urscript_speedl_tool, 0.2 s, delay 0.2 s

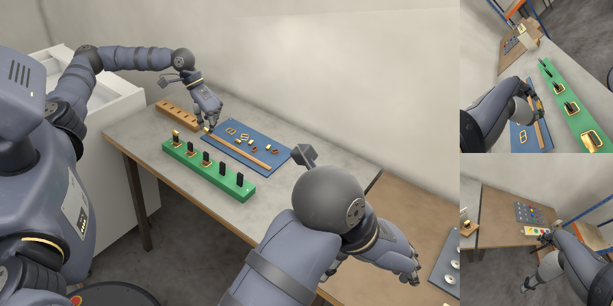R 209 469 280, 0 100 0, 97 0 22, 96, tips 15 -12 123, 21 106 124, 4 106 125, -13 107 122, -28 104 102. L -53 684 897, 0 100 1, -76 0 64, 8, tips 15 -31 124, 16 -63 125, 7 -45 63, -10 -42 56, -22 -41 51. Base. Camera 802, 2 66 75, 100 -3 0

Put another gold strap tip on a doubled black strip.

speedl(in_tool([0.000, 0.000, 0.000, 0.00, 0.00, 0.00]), a=5) # right
rq_move(0) # right
set_thumb([0.000, 0.000, 0.000]) # right
set_index([0.000, 0.000, 0.000]) # right
set_middle([0.000, 0.000, 0.000]) # right
set_ring([0.000, 0.000, 0.000]) # right
set_little([0.000, 0.000, 0.000]) # right
speedl(in_tool([0.045, 0.018, 0.034, 0.00, 0.00, 0.00]), a=5) # left
rq_move(255) # left
set_thumb([0.000, 0.000, 0.000]) # left
set_index([0.000, 0.000, 0.000]) # left
set_middle([0.000, 0.000, 0.000]) # left
set_ring([0.000, 0.000, 0.000]) # left
set_little([0.000, 0.000, 0.000]) # left
set_base([0.000, 0.000, 0.00])
